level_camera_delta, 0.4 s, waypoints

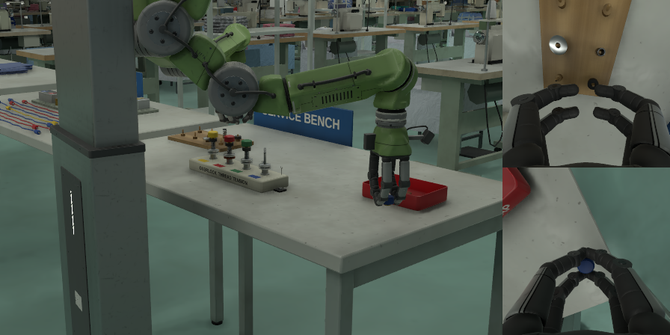R 272 427 1381, 0 100 0, 22 0 -98, 0, tips 19 -3 146, 18 3 147, -18 3 146, -18 -3 147. L -47 424 2140, 0 100 -1, 62 1 78, 20, tips 18 18 131, 18 -18 131, -18 -18 130, -18 18 131. Base. Camera 1313, 0 25 97, 100 0 0

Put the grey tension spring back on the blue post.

R500500500t499502499i500496498m500497499r500503499 L477515545501494501501t500499500i500500500m500500500r500500500 B500500500
